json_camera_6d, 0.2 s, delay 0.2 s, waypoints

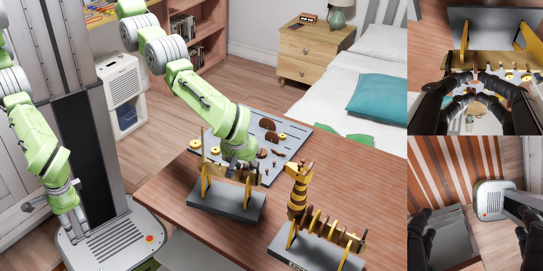R -368 220 972, -12 66 74, -62 -64 46, 126, tips 18 -74 147, 18 74 147, -18 74 147, -18 -74 147. L 112 67 997, 21 38 90, -93 -21 31, 6, tips 18 11 146, 18 -11 146, -18 -7 145, -18 10 146. Base. Camera 855, -3 -79 -62
{"right": {"position": [-0.368, 0.220, 0.972], "rotation": [-0.779, 0.404, -0.480, -0.616, -0.636, 0.465], "gripper": 0.126, "thumb": [0.018, -0.074, 0.147], "index": [0.018, 0.074, 0.147], "middle": [-0.018, 0.074, 0.147], "ring": [-0.018, -0.074, 0.147]}, "left": {"position": [0.112, 0.067, 0.997], "rotation": [-0.313, 0.898, -0.310, -0.926, -0.215, 0.311], "gripper": 0.006, "thumb": [0.018, 0.011, 0.146], "index": [0.018, -0.011, 0.146], "middle": [-0.018, -0.007, 0.145], "ring": [-0.018, 0.010, 0.146]}, "base": [0.000, 0.000, 0.000]}

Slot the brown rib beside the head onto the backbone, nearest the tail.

{"right": {"position": [-0.369, 0.220, 0.972], "rotation": [-0.779, 0.407, -0.477, -0.618, -0.629, 0.472], "gripper": 0.126, "thumb": [0.018, -0.074, 0.147], "index": [0.018, 0.074, 0.147], "middle": [-0.018, 0.074, 0.147], "ring": [-0.018, -0.073, 0.147]}, "left": {"position": [0.112, 0.056, 0.988], "rotation": [-0.310, 0.895, -0.320, -0.926, -0.208, 0.316], "gripper": 0.000, "thumb": [0.018, 0.004, 0.146], "index": [0.018, -0.006, 0.146], "middle": [-0.018, -0.004, 0.146], "ring": [-0.018, 0.006, 0.146]}, "base": [0.000, 0.001, 0.000]}
